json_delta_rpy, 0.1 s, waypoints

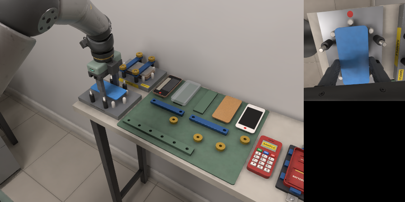R 564 42 908, 1 0 -100, 100 0 1, 57. Base. Camera 98 -479 1439, 60 45 -66, 57 -82 -4

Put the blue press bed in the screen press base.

{"arm": {"position": {"x": 0.0, "y": -0.4, "z": -17.3}, "grip": 0.45}, "base": {"forward": 0.0, "left": -0.1, "turn_left": 0.0}}
